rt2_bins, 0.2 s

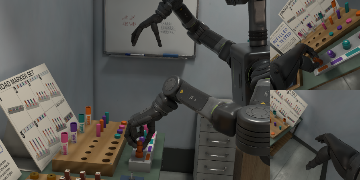R 457 -270 294, 0 0 -100, 100 0 0, 96, tips 15 -12 123, 21 106 124, 4 106 125, -13 107 122, -28 104 102. L 448 258 34, 4 -1 -100, -100 6 -4, 14, tips 16 -32 124, 24 -60 126, 6 -61 124, -10 -43 56, -22 -42 51. Base. Camera 393 1323 481, 7 -97 -24, -100 -8 3

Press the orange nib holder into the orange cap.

0 128 128 128 128 128 128 0 128 128 128 128 128 128 128 128 128 128 128 128 128 128 128 129 128 124 128 128 128 254 128 128 128 128 128 128 128 128 128 128 128 128 128 128 128 128 128 128
